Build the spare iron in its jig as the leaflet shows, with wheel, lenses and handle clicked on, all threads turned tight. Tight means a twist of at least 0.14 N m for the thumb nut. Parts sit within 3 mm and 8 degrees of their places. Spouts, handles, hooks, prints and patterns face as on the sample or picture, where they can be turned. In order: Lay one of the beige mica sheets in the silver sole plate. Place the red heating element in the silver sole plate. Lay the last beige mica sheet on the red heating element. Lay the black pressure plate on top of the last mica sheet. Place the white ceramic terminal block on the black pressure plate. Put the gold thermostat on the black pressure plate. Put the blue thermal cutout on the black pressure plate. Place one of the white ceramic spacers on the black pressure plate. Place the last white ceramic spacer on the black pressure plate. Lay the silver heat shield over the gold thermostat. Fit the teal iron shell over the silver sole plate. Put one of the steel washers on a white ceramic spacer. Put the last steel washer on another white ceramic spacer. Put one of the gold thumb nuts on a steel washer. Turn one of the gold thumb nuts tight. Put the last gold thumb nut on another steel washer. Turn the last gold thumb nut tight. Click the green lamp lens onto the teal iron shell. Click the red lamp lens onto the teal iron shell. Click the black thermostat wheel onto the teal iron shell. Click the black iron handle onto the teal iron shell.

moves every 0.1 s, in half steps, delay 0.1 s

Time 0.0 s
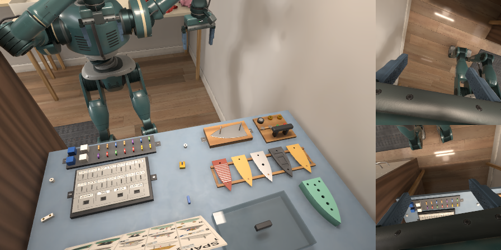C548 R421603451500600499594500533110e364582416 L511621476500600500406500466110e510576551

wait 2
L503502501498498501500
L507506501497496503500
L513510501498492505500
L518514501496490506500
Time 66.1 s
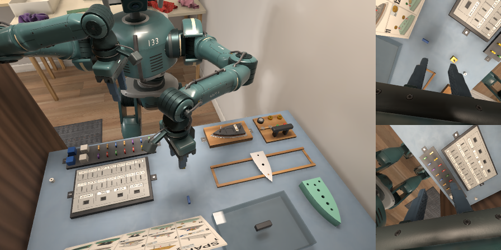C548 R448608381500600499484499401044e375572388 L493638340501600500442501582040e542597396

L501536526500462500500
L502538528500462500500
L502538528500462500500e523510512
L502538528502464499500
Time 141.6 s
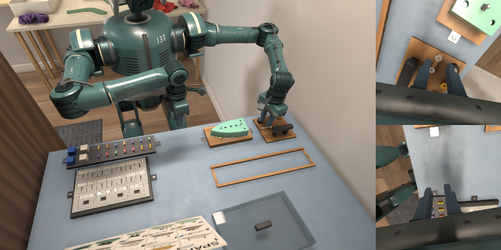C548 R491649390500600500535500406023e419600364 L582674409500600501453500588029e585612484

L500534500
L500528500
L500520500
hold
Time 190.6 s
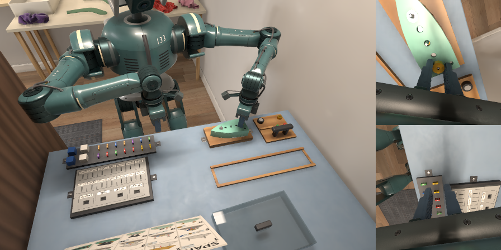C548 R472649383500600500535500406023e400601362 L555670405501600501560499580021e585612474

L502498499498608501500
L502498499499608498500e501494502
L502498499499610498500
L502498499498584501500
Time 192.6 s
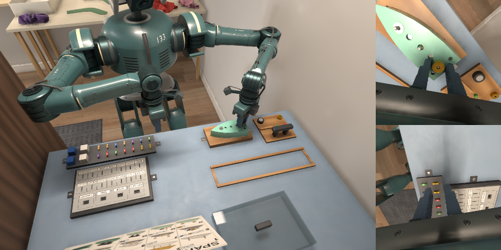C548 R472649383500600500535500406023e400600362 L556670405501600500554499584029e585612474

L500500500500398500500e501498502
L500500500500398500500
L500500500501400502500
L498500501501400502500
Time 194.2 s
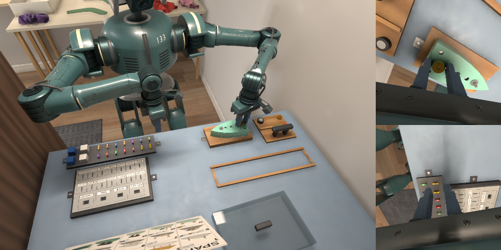C548 R472649383500600500535500406023e400601362 L556670405500600500414500449029e585612474

hold
L500500500
L500500500500500500492
hold
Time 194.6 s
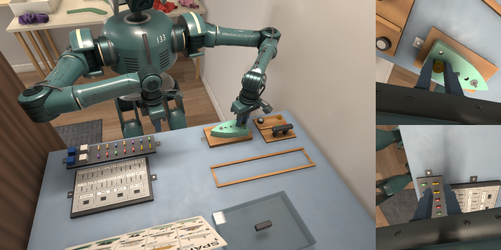C548 R472649383500600500535500406023e400601362 L556670405500600500414500449022e585612474

L500500500500500500492
L500500500500508500500
L500500500500546500500
L500500500500588500500
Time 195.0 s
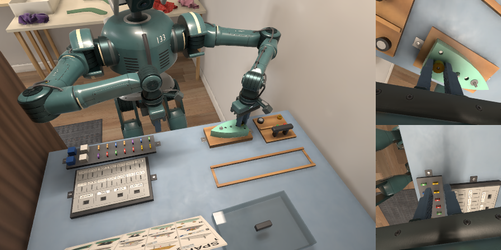C548 R472649383500600500535500406023e400601362 L556670405500600500407500463021e585613474

L500500500500606500500
L500500500500608500500e502496504
L500500500500608500500
L500500500500608500500
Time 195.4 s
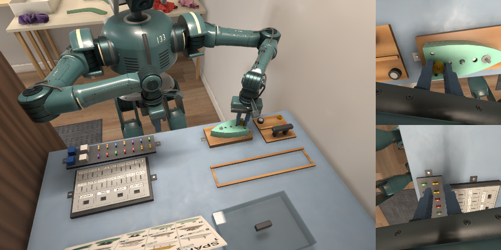C548 R472649383500600500535500406023e400600362 L555670405500600501405500532021e585612474

L500500500500610500500
L500500500500610500500e502496504
L500498500500608500500
L500498500500608500500
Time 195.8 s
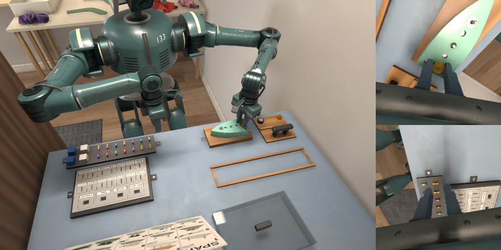C548 R472649383500600500535500406023e400600362 L555670405501600501470500595021e585612474

L500498500500610500500
L500498500500602500500
L500500500500562500500e502492499
L500500500500522500500
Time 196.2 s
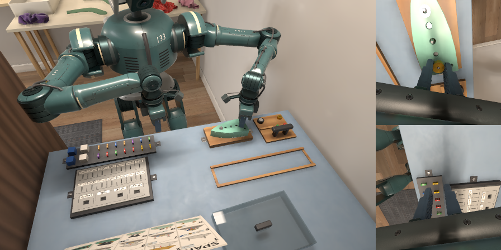C548 R472649383500600500535500406023e400601362 L555670405501600501536499593020e585612474

hold
hold
L502500499500528500500
L502500499500552500500
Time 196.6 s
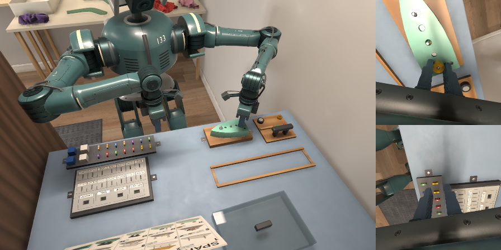C548 R472649383500600499535500406023e400601362 L555670405501600501545499589020e585612474

L502500499500538500500
hold
hold
L500500500500502500510
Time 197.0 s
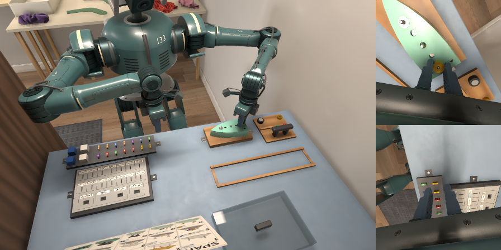C548 R472649383500600500535500406023e400601362 L556670405501600501559499581020e585612474

L500500500500502500509
hold
hold
L500496500
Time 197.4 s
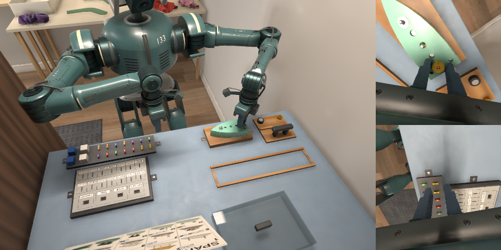C548 R472649383500600500535500406023e400601362 L556670405501600501559499580029e585612474

L501480502500498500500
L503464501500494500505
L511466504500482500500
L519474509500470500500
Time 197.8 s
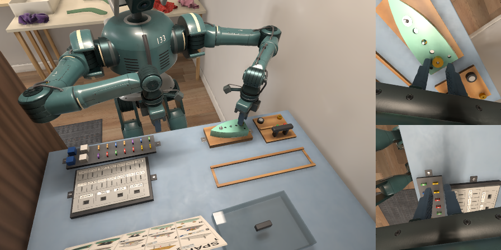C548 R472649383500600500535500406023e400601362 L557664406501600501551499586034e585610475

L527486512500464500500
L534494511500464500500
L534500513500464500500
L534504513500464500500
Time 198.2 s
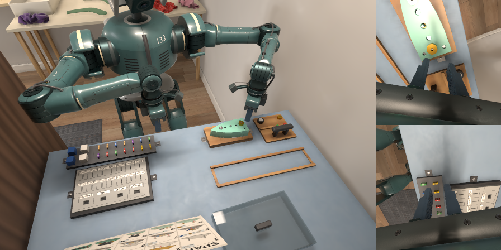C548 R472649383500600500535500406023e400601362 L563662409500600501529499596034e585610480

L535506515500464500500
L534508513502464499500
L534508513502464499500
L534508513500464500500
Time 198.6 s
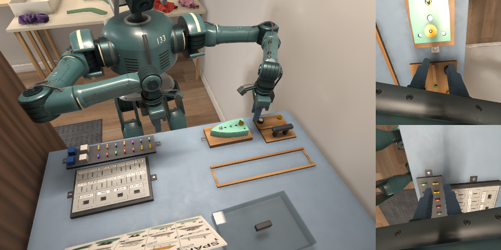C548 R472649383500600500535500406023e400601362 L571664412500600501501499600034e585611485

L533508514500464500500
L533508514500464500500
L534508513500464500500
L534508513500464500500
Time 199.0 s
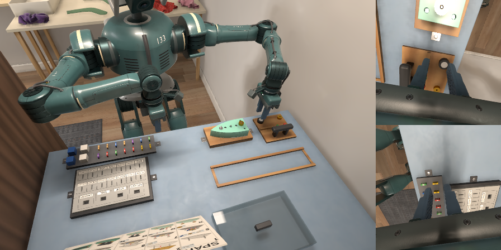C548 R472649383500600500535500406023e400601362 L580666415500600501470499595034e584611489

L534508513500464500500
L533508514500464500500e498494514
L533508514500464500500
L534510513500464500500
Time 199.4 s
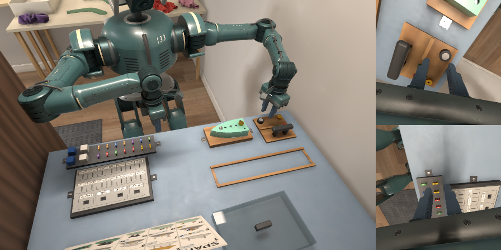C548 R472649383500600500535500406023e400600362 L586667418500600501447499585034e584610493

L534510513500464500500
L534508511500464500500
L534508513500464500500
L534508513500464500500
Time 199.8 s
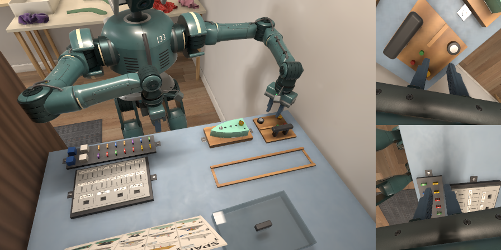C548 R472649383500600500535500406023e400601362 L595670421499600501423499564034e583610495

L533508514502464499500
L533508514502464499500
L534508513500464500500
L532506512500466500500
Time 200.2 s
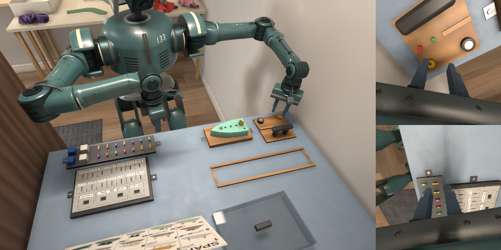C548 R472649383500600500535500406023e400601362 L602672424499600501409499541034e583611496

L524506509500474500500
L519504507500482500500
L511502504500490500500
hold
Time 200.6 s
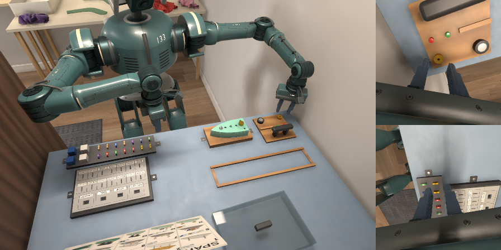C548 R472649383500600500535500406023e400601362 L605672426499600501404499529034e583611496

hold
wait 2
L498500501
hold
hold
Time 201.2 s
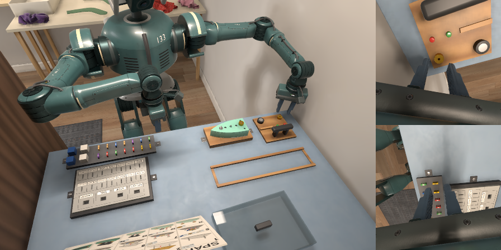C548 R472649383500600500535500406023e400601362 L605672426499600501404499530034e583611497

hold
L498514501
L496530502499500498500
L498540501
L501540502
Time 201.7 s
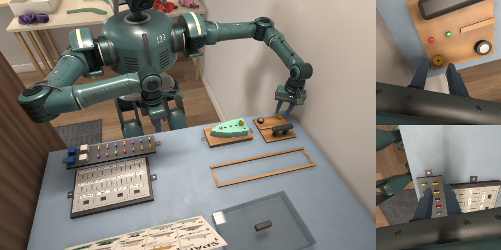C548 R472649383500600500535500406023e400601362 L605677426500600501404499530034e583611497

L500530500
L500520500
L500510500
hold
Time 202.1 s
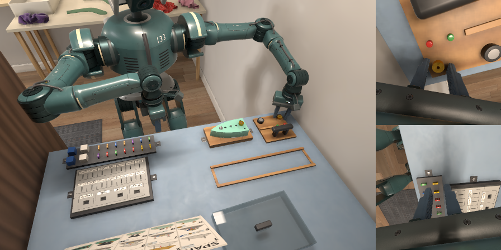C548 R472649383500600500535500406023e400601362 L605683426500600501404500530034e583612496

hold
L500500500500500500492
hold
L500500500500500500492
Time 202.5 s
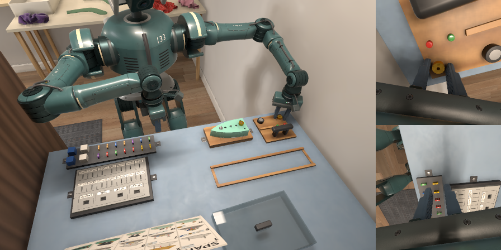C548 R472649383500600500535500406023e400601362 L605683426500600501404500530022e583612496

L500500500500500500492
L500500500500500500492
hold
hold
L500500500500500500492
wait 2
L498478501500504500500
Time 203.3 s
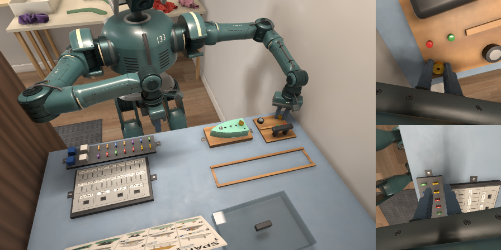C548 R472649383500600500535500406023e400601362 L605683426500600501404500530020e583612496

L493454499500510500500
L476436491499520498500
L456430485500530500500
L436440479500534500500
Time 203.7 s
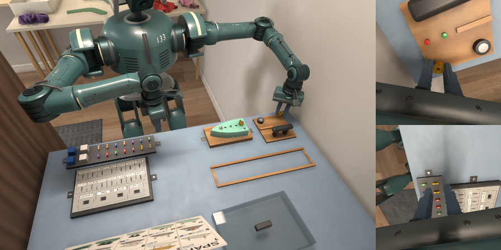C548 R472649383500600500535500406023e400601362 L599670424500600500410500543020e583610497

L420458473500536500500
L411474468502536499500
Re498500501 L408484467500536500500e507496466
L406492468500536500500e507494462
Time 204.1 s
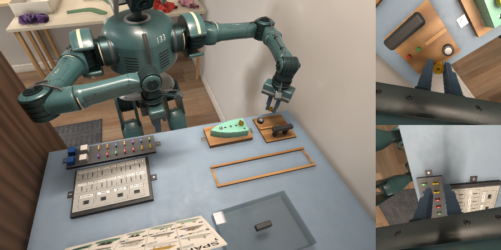C548 R472649383499600500535500406023e400601362 L583663418501600501423501564020e584610492

L406496468500534500500
L406502468501534502500
L406502468501534502500
L406500468500534500500
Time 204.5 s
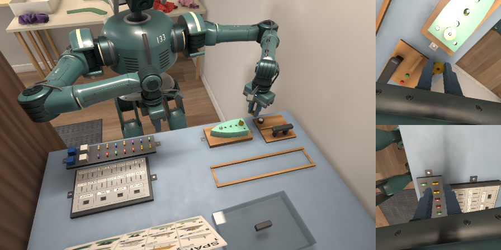C548 R472649383499600500535500406023e400600362 L560663410501600500446500584020e585610480

L406500468498534501500e498496426
L408500467499536503500
L414502469501534502500
L433510478500526500500
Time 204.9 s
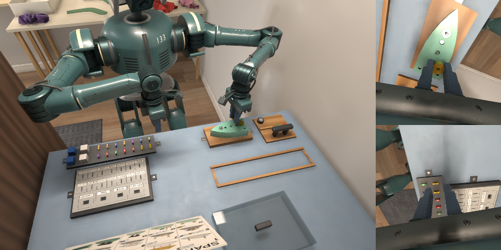C548 R472649383499600500535500406023e400600362 L539663403501600500470500595020e583610463

L456516485498518501500
L480512494
L495504498500502500500
hold
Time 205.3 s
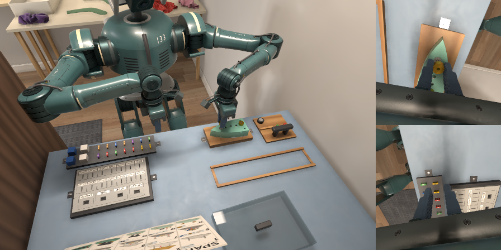C548 R472649383500600500535500406023e400600362 L533665401501600500478501597020e582611458

L502498499
hold
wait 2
L503500501
hold
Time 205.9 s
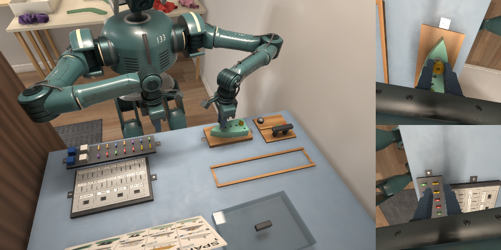C548 R472649383500600500535500406023e400600362 L534665400501600500478501598020e582611458

hold
hold
L499508498
L499516498
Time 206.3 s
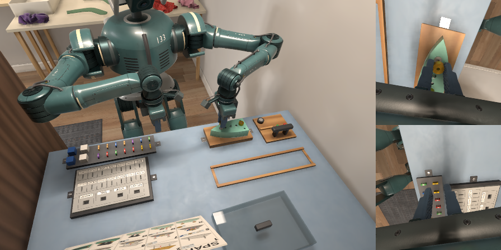C548 R472649383500600500535500406023e400600362 L534666400501600500478501597020e582611458

L499516498
L500512500
L500508500
hold
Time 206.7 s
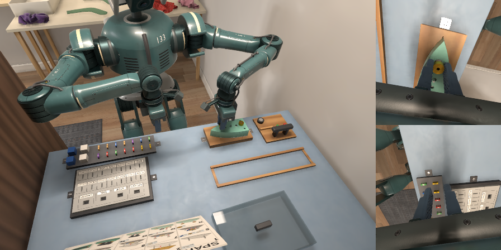C548 R472649383500600500535500406023e400600362 L534669400501600500478501598020e582613458

hold
hold
L500504500
L500508500
L500506500
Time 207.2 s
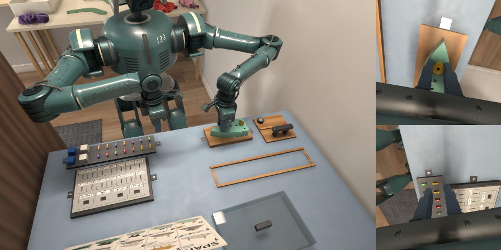C548 R472649383500600500535500406023e400600362 L534670400501600500478501598020e582613458

L500502500
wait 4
L498502501
hold
hold
L498502501500542500500
L498502501500584500500e499494498
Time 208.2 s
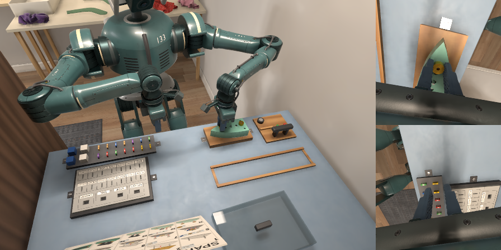C548 R472649383500600500535500406023e400600362 L534670400501600500490500600020e582613458

L498502501500598500500
L500502500500600500500
L499502498500600500500
L499502498500600500500
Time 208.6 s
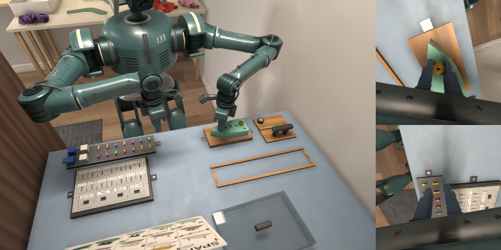C548 R472649383500600500535500406023e400600362 L534670400501600500561499580020e582613458

L497502499500602500500e499496498
L497502499498602501500
L499502498498600501500
L497502499500600500500
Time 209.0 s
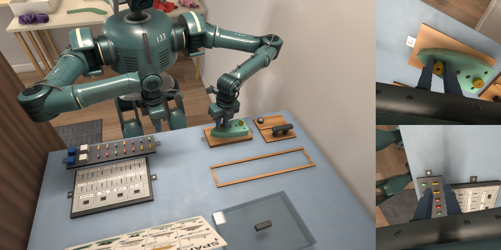C548 R472649383500600500535500406023e400600362 L534670400501600500597499525020e582612458

L497502499500600500500e502496499
L497502499498594501500
L497502499500558500500
L497502499500522500500
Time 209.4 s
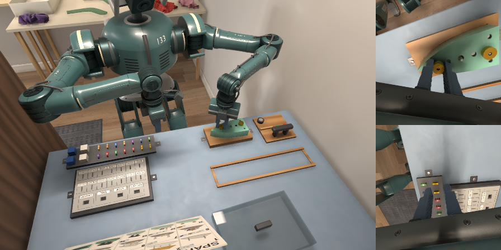C548 R472649383499600500535500406023e400601362 L534670400501600500589499455020e582612458

hold
hold
L497502499500498500510
hold
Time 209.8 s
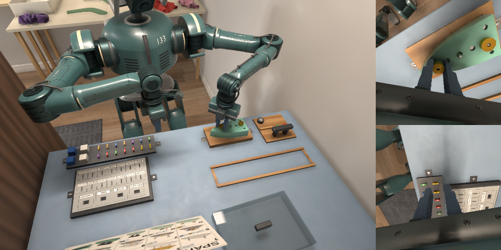C548 R472649383499600500535500406023e400601362 L534670400501600500588499453020e582612458

hold
hold
L500500500500492500500
L500500500500454500500
